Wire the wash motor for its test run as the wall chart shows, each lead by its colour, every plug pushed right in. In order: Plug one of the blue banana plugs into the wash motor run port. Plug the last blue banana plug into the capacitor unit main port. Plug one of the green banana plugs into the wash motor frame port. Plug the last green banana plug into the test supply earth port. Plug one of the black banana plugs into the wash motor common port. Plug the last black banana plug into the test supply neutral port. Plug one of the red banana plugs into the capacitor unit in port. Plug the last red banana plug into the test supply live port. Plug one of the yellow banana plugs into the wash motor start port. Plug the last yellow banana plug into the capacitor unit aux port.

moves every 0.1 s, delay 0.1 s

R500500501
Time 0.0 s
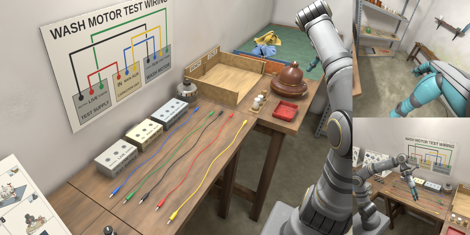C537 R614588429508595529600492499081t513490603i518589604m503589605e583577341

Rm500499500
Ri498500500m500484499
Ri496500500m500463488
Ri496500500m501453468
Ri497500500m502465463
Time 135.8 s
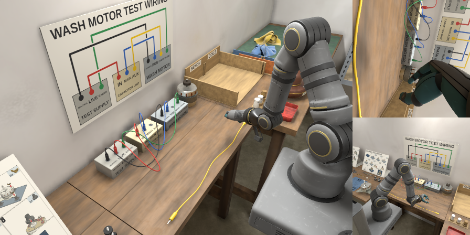C537 R567666471525563573409490539014t513521604i512558605m505536562e581560413

R518523516496523495500
R508515509
hold
R500503502499503499500
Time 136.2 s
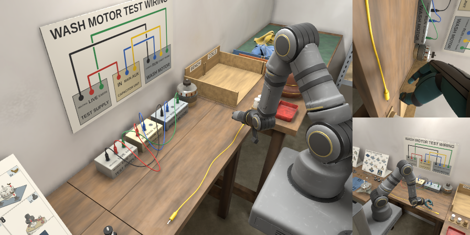C537 R572671475541564565418496557014t513521604i512558605m505536562e578564416

hold
R499500500
hold
hold
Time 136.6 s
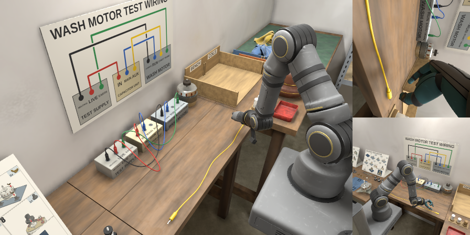C537 R572672475542564564418496558014t513521604i512558605m505536562e577564415

R503504506t500502500i500498500
R507509512t501504500i501497500
R513516520t501513497i502488497m500500498e507517518
R516522525t500501500i500499500m500500501
R515525524t501509498i501492498m500500499
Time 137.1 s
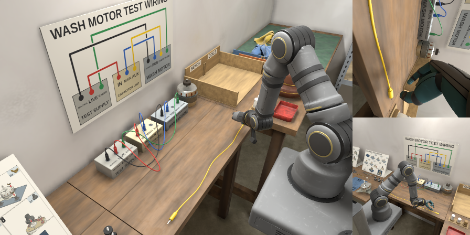C537 R575675479542564564418496558003t513528603i514551604m505536561e579567419

R512525520t499495501i499505501m500500501
R508522513i499504501
R505517508
R503511504
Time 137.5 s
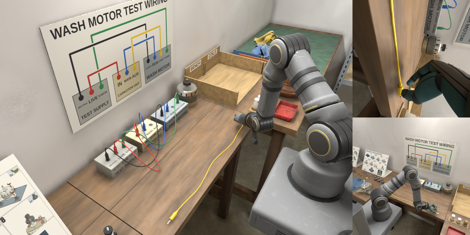C537 R578682484542564564418496558008t513525604i513554605m505536562e579574425

hold
hold
R500501500
hold
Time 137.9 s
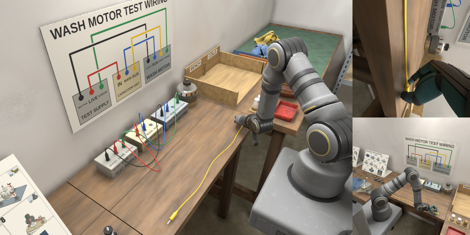C537 R579684485542564564418496558009t511524604i513555605m505536562e579576425

Rt502499501
Rt502501500i500498500
Rt501504500i500496500
Rt501504500
Rt501504500i500496500
Rt501504500i500496500
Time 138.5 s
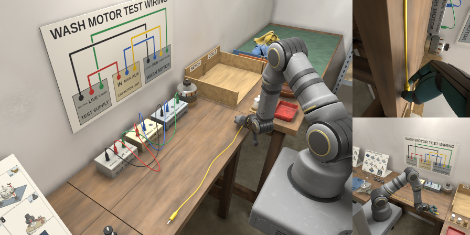C537 R579684485542564564418496558005t511527604i513552605m505536562e579576425

Rt502504500i501495500
Rt502504500i501495500
Rt501501499i500497499
Rt501505498i501494497m500500499
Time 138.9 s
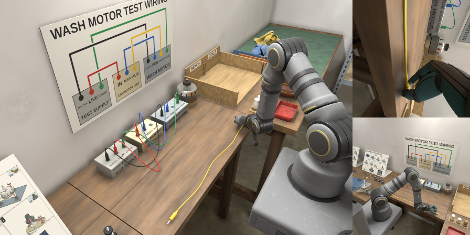C537 R578684485542564564418496558002t512528605i513550606m505536562e579576425

Rt502509497i502490496m500500497
hold
Rm500500497
R500500500m500500497
R500494500
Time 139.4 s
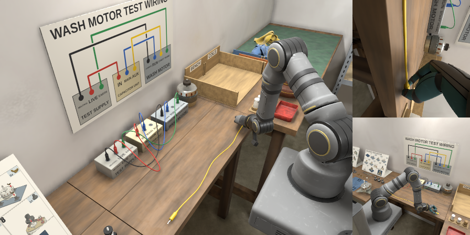C537 R579684485542564564418496558001t512529604i514549605m505537558e579576425

R500487500
R498474499499502503500t501507498i501493498m500500497
R497465497498504507500t501504499i500496499
R496459494497508511500i500497499m500501498
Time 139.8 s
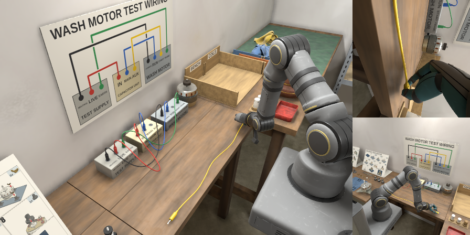C537 R578677484541566563420494559002t512529604i513549605m505537555e580570422

R495458492497510514500m500501500
R495461492497511516500t500504499m500500501
R494465492497510515500
R496472494497508512500
